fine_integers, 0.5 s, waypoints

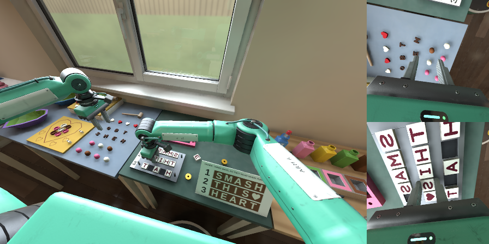R 420 231 28, 0 -1 -100, -100 8 0, 27. L 446 469 191, 1 0 -100, -100 8 -1, 40. Base. Camera 135 22 585, 71 16 -69, 22 -97 0
41950,23085,2783,21304,-22989,42,2688,44618,46880,19085,-21238,23079,-105,3989,0,0,0

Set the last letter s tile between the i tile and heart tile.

41990,23042,3512,21301,-22987,52,4188,44633,46878,19086,-21239,23082,-107,3989,-4,-16,-1
